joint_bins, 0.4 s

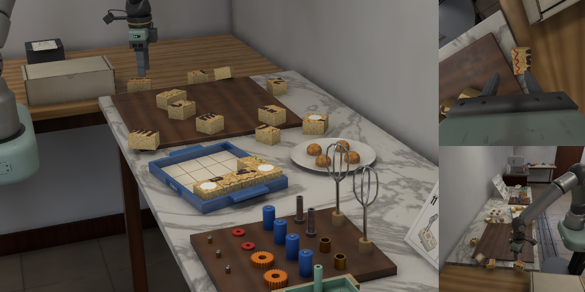R joints -57 40 -24 95 21 49 45, 466 350 875, 0 0 -100, 36 93 0, 54. Torso joints 487. Base. Camera 112 -1575 1441, 26 89 -38, 95 -30 -5

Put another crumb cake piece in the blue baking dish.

125 136 132 118 129 130 133 126 128 128 128 128
